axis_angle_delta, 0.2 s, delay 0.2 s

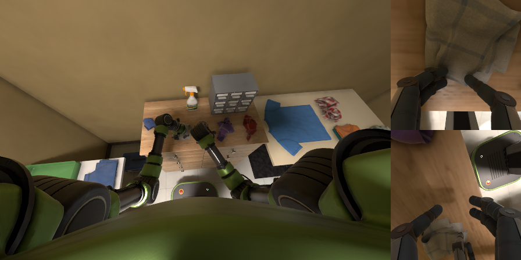R 442 -69 223, 0 0 -100, -96 29 0, 45, tips 0 -31 146, 12 30 146, -12 30 146. L 474 67 179, 0 -1 -100, -5 -100 1, 27, tips 0 23 145, 12 -21 146, -12 -22 146. Base. Camera 95 -5 1015, 45 -4 -89, -8 -100 0

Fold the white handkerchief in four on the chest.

right position: 0.0 0.0 0.0; gripper: 4.5; thumb: 0.0 -0.1 0.0; index: 0.0 0.0 -0.1; middle: 0.0 0.0 0.0
left position: 0.0 0.0 -0.2; rotation: -0.53 0.83 -0.20 0.2; gripper: 1.4; thumb: 0.0 -0.8 0.0; index: 0.0 0.7 0.0; middle: 0.0 0.6 0.0
base: 0.0 0.0 0.0
